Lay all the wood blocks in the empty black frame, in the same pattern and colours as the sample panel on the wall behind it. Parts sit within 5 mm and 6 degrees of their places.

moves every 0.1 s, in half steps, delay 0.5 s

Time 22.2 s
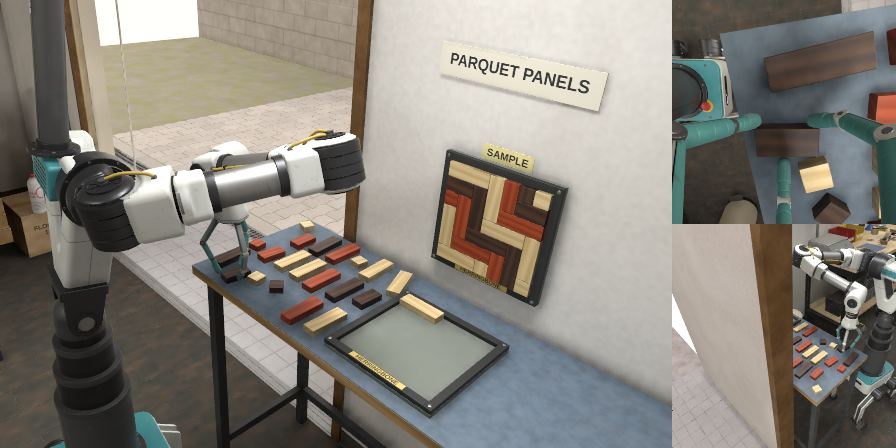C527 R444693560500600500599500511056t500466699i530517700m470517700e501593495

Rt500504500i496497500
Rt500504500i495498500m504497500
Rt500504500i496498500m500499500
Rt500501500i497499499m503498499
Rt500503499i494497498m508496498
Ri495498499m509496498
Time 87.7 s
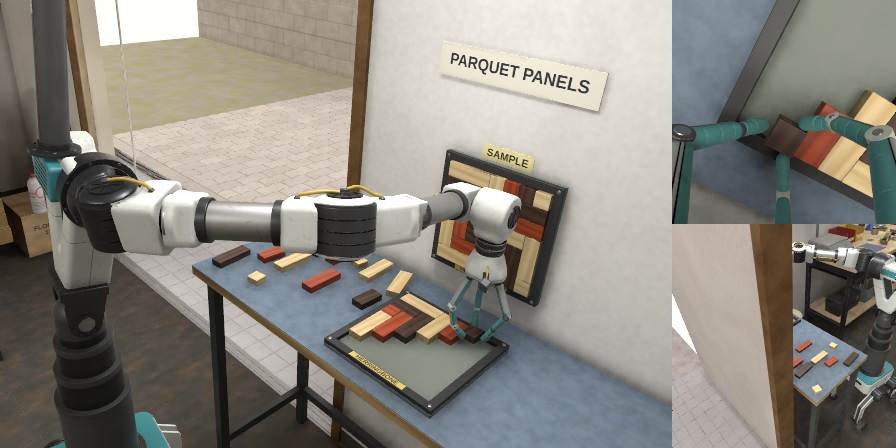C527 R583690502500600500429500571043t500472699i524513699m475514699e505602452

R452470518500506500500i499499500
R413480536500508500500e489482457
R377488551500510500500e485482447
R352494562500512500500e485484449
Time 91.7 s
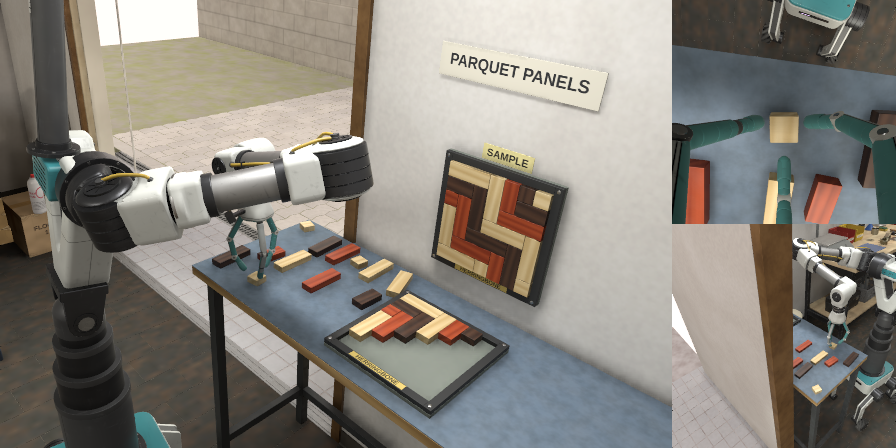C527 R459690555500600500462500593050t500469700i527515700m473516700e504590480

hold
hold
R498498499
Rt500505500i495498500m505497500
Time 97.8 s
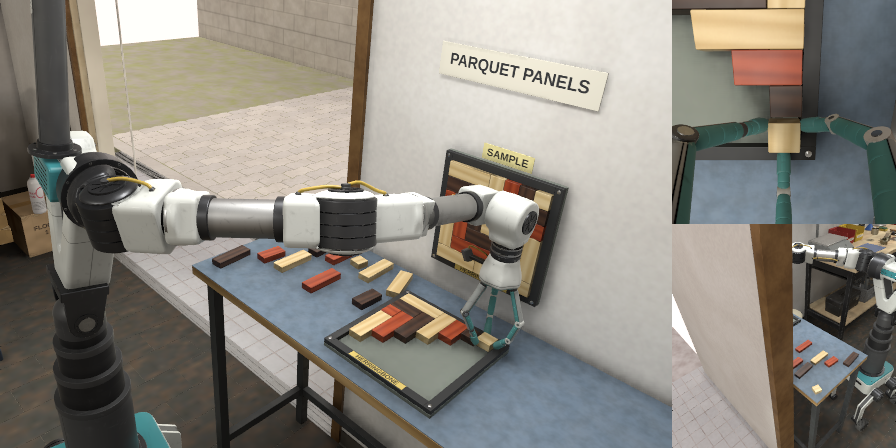C527 R589690496500600500597501525035t500475700i521513700m480511700e505601456

R497498501501500498500t500499500i501500500m499500500
Ri501501500m499500500
R496494501t500498500i502501500m498501500
R496490501t500498500i502501500m498502500
R496480501t500495500i504502500m495503500
R491470501i503501500
R477466512t500498500
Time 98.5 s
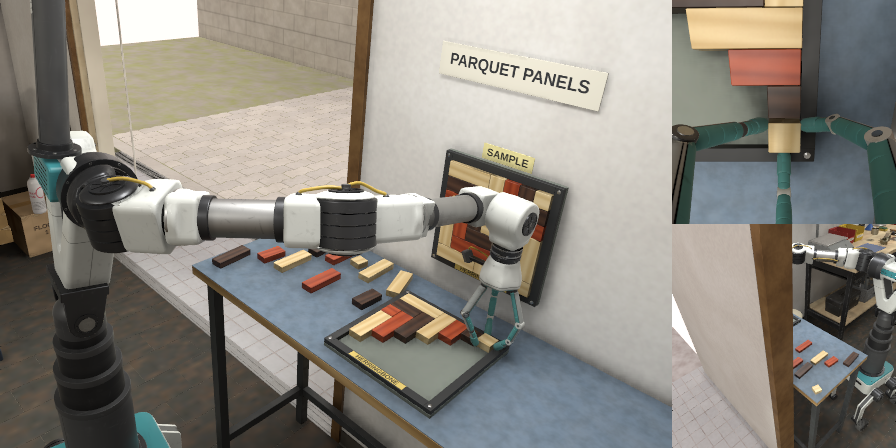C527 R589690496500600500597500525038t500474700i522514700m479512700e506602456

R456470526
R421480551500502500500t500501500e491474463
R391488573
R368494586
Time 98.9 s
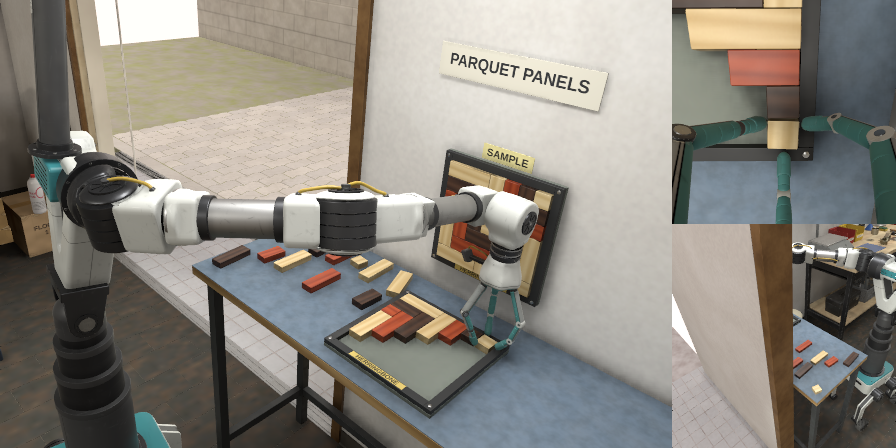C527 R589688496500600500597500525046t500470700i525516700m475514700e505601455

R360496592499502502500e491484474
R357496593499504502500e493482487
R359496594e497484501
R357496593502504501500e501488511
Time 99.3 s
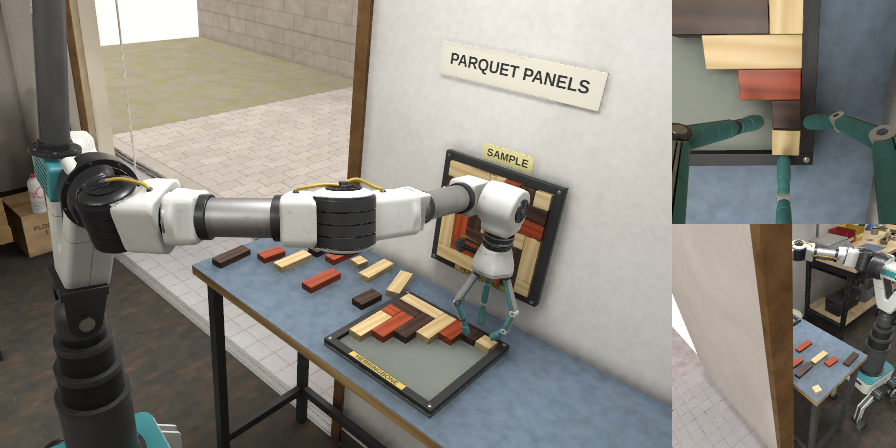C527 R583685500501600500597499525048t500469700i526516700m474515700e504598451

R360500592e502486520
R370504587501504503500
R383510578
R410514560
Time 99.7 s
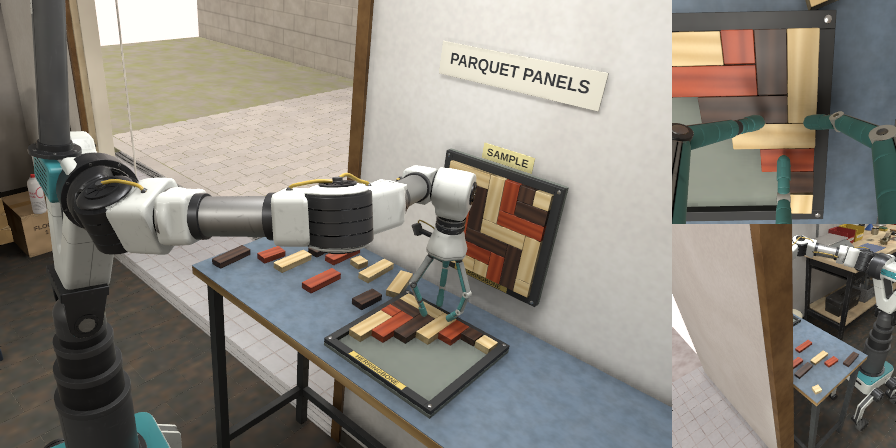C527 R558684517501600499597499523048t500470700i526516700m474515700e502593445

R437516541502502501500
R464510520
R482506509
R492500504
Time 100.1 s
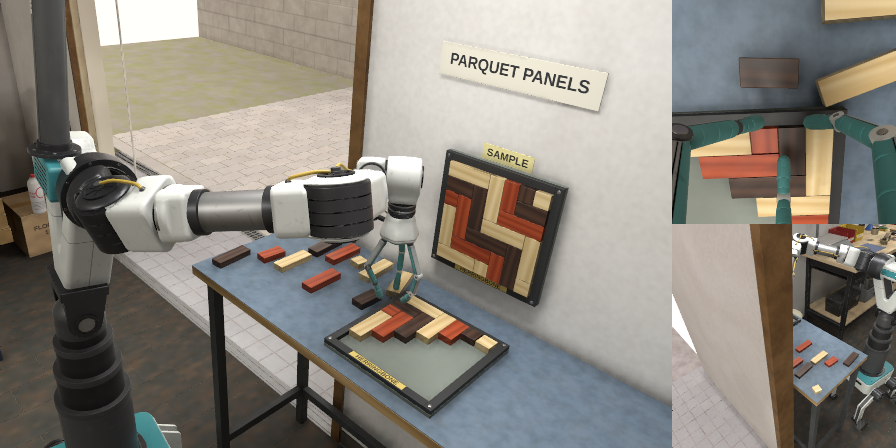C527 R536685532501600500598499521048t500470700i526516700m474515700e503590449

hold
hold
hold
R497514501t500496500i504502500m497502500
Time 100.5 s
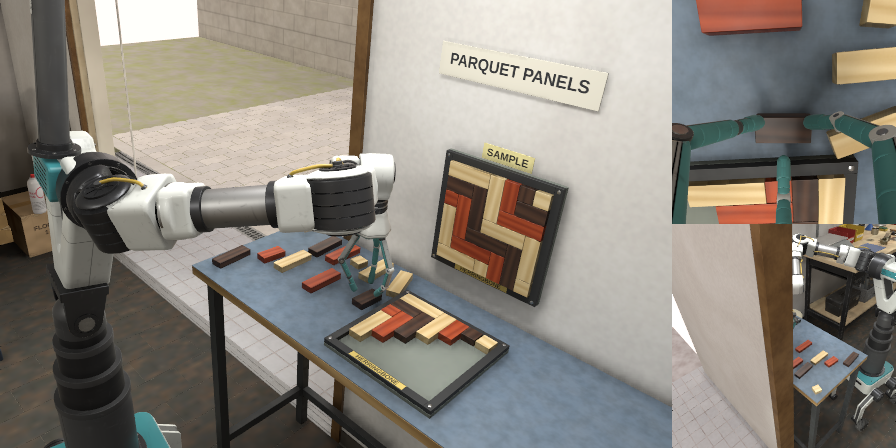C527 R526687538501600500598499520048t500470700i526516700m474515700e503591452

R497530501
R497536501
R498526499
R498514499
hold
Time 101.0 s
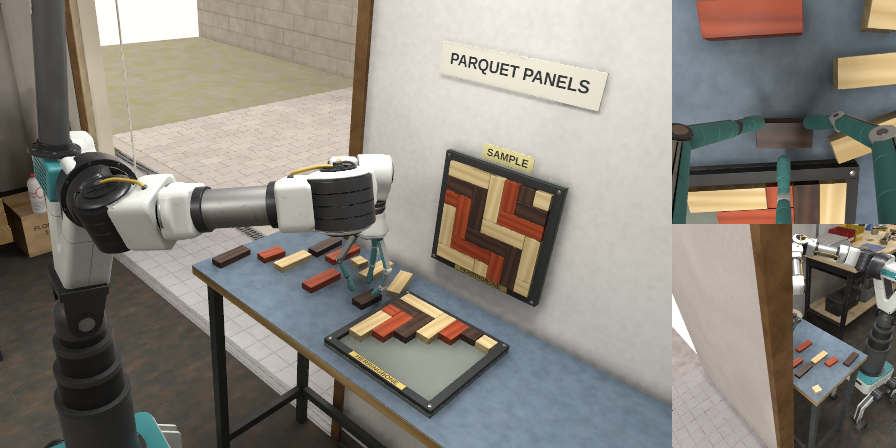C527 R526688539500600500598500520050t500469700i527516700m473515700e503591452

hold
hold
hold
hold
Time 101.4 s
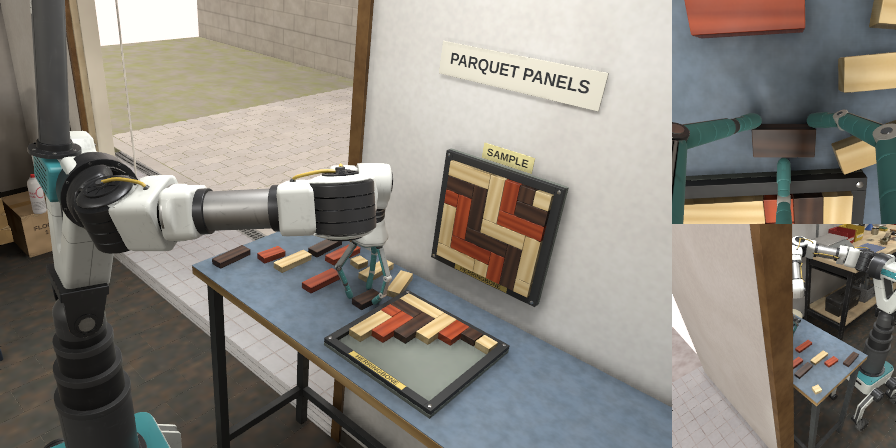C527 R526693539500600500598500520056t500466700i530518700m471517700e504594453

Rt500503500i497498500m503498500
Rt500506500i495497500m505497500
hold
Rt500501500i499499500m501500500
Rt500504499i494497498m507496498
hold
R497494501t500506499i493497499m508495498e500494506
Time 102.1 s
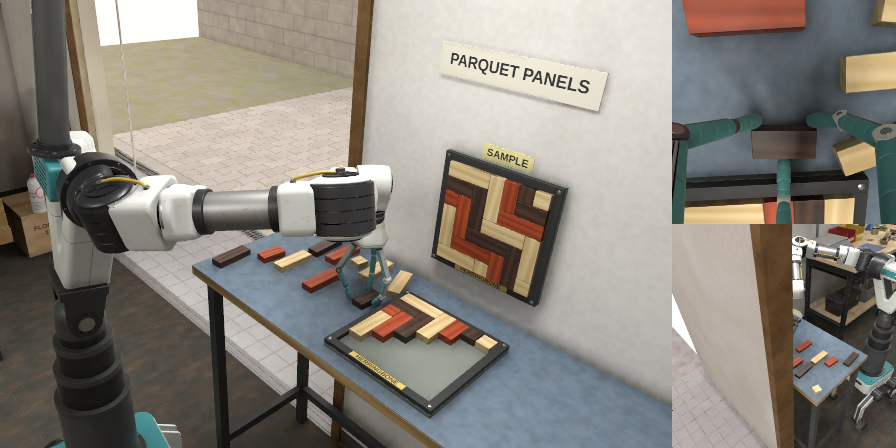C527 R526694539500600500598500520050t500469700i527516700m473515700e504594453

R497474501i495499499m508495498
R498450499500498500500
R508438488500486500500t500503499
R521442473500472500500
R546462447498452499500i496501499
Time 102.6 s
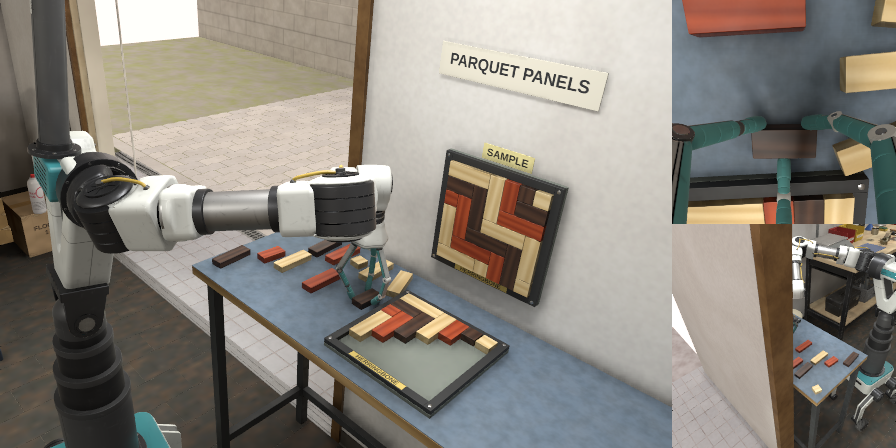C527 R526694539500600500598500520044t500472699i524513699m474515700e504594453

R567478427498436499500e490508451
R582490413498426499500e488514444
R586496406500422500500e489518448
R587498404498420499500e490522453
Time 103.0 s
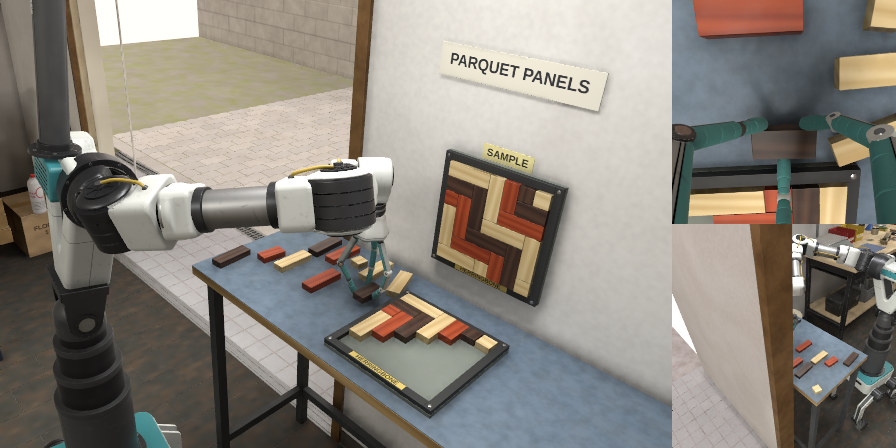C527 R527686538500600501597500524042t500474699i523512699m474515700e503590450

R586498406498420499500e491520462
R586496406498420499500i495502500e491516468
R586496406500420500500e492516472
R586496406500420500500e495516482
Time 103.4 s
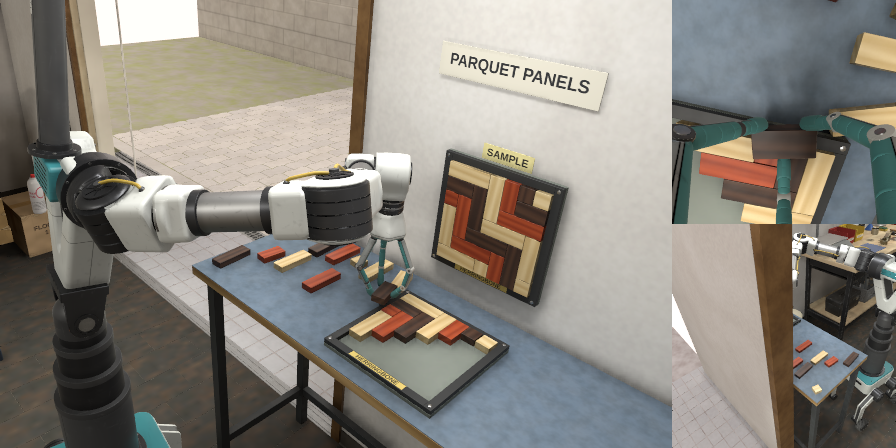C527 R538683526500600500582500557042t500474699i523513699m474515700e501592442

R586498406499420497500e496514486
R580500412499420497500
R571502420499422497500
R553506439498432499500
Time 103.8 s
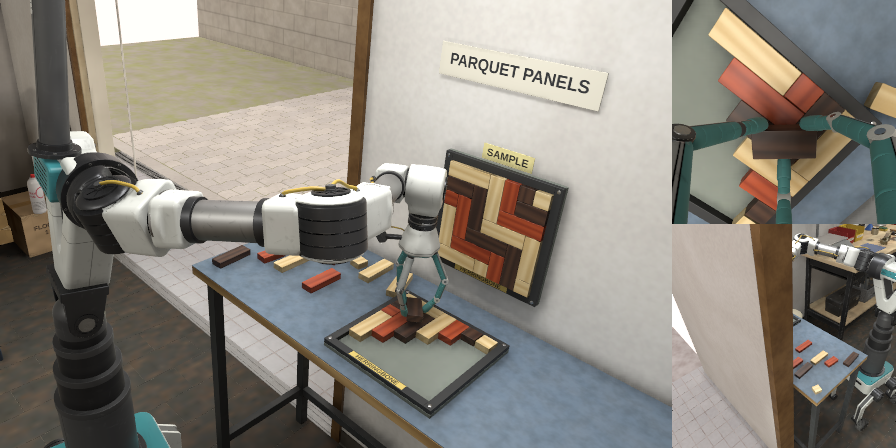C527 R553683510500600500548500588042t500474699i523513699m474515700e500595435

R536510459498446499500
R519508479501466498500
hold
hold
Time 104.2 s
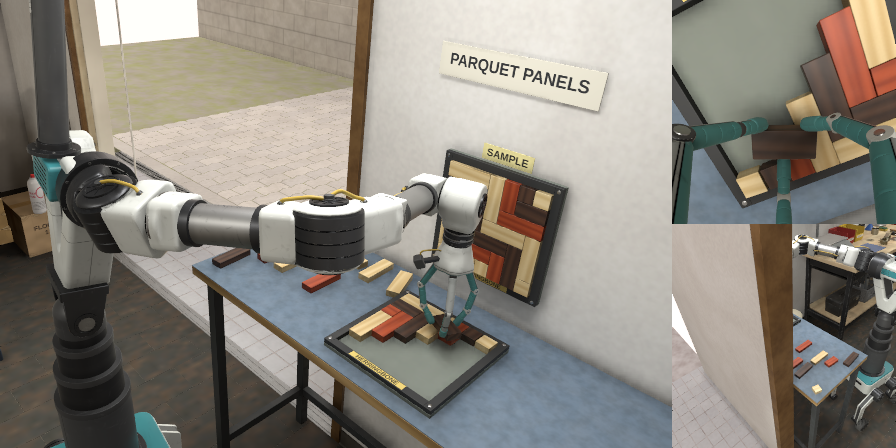C527 R566683496500600500510500599042t500474699i523513699m474515700e499596433

hold
hold
R496500501
R496504501498502499500
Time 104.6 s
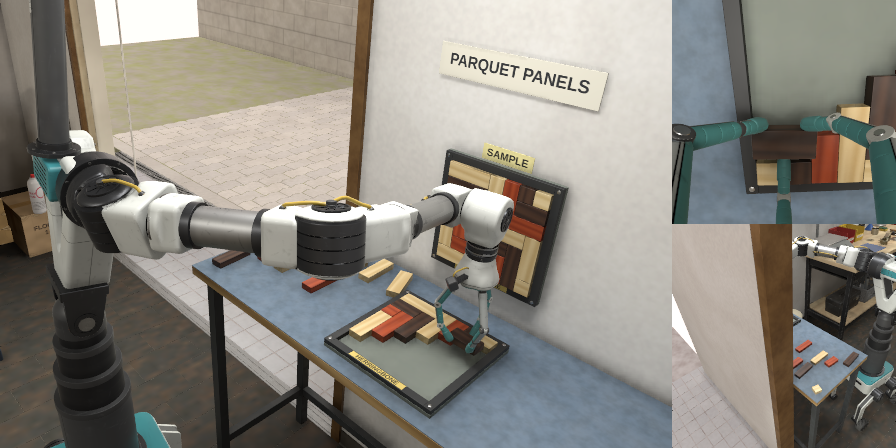C527 R574685488500600500475500597042t500474699i523513699m474515700e500599434

R495512503
R495518503
R496522501
R496522499
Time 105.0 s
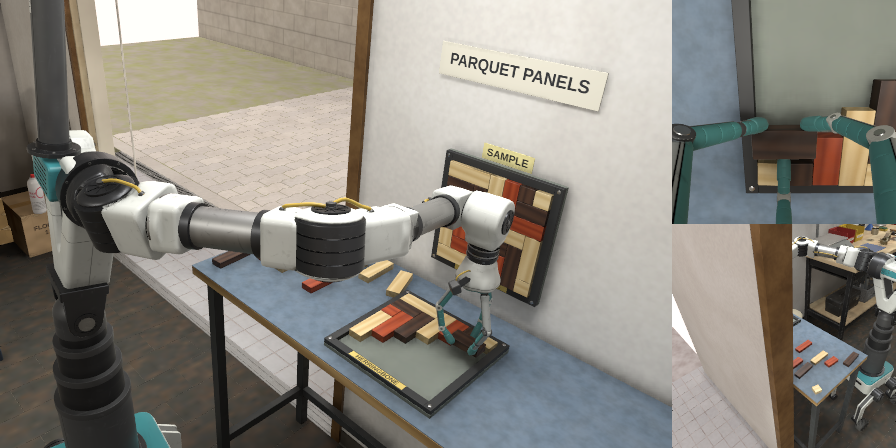C527 R575686487500600500474500597042t500474699i523513699m474515700e499599434

R496514499
R497506501
hold
hold
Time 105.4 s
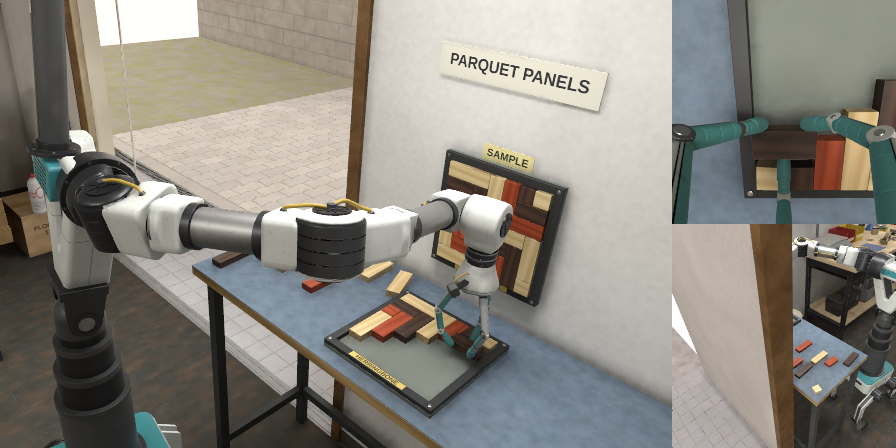C527 R574689488500600500475500597042t500474699i523513699m474515700e500600434

hold
R496498499t500501500i497500500m506496499
Ri499500500m502499500
Rt500499500i501500500m499500500
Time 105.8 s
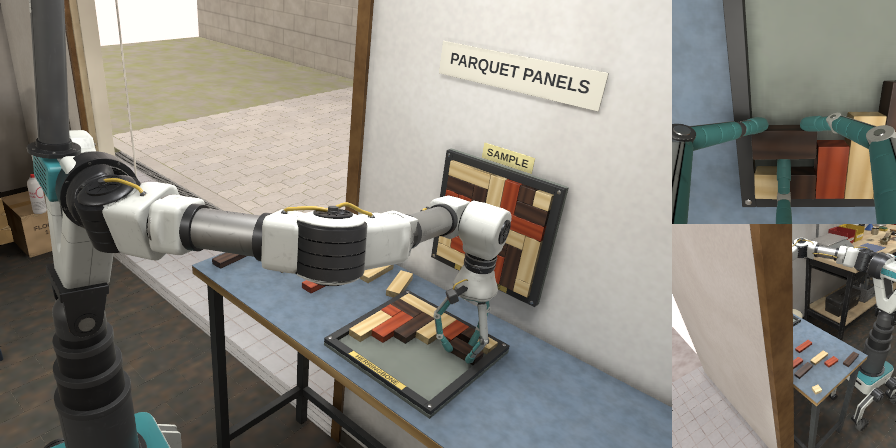C527 R574691488500600500475500597042t500474699i523513699m474515700e500601434

R496498499503500499500t500499500i501501500m499501500
R494496498512498489500t500498500i502502500m499501500
R493492496522498478500t500497500i502502500m498501500
R496488501527500473500t500496500i503502500m498501500
R504488508524500476500i503502500e469506440
